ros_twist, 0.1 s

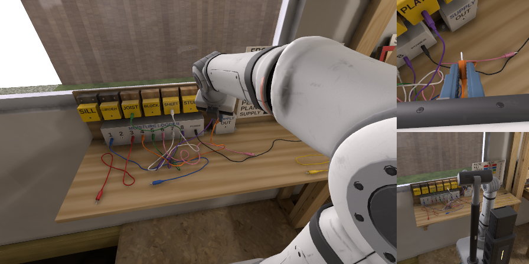R 497 -5 183, 45 -24 -86, -47 -88 0, 11. Base. Head -9 38. Camera 9 137 512, 78 -12 -61, -15 -99 0

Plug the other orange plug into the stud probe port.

twist: {linear: {x: 0.114, y: 0.188, z: -0.017}, angular: {x: -0.03, y: 0.00, z: 0.97}}
gripper: {position: 0.000}
cmd_vel: {linear: {x: 0.000, y: 0.000}, angular: {z: 0.00}}
head: {pan: 0.00, tilt: 0.00}
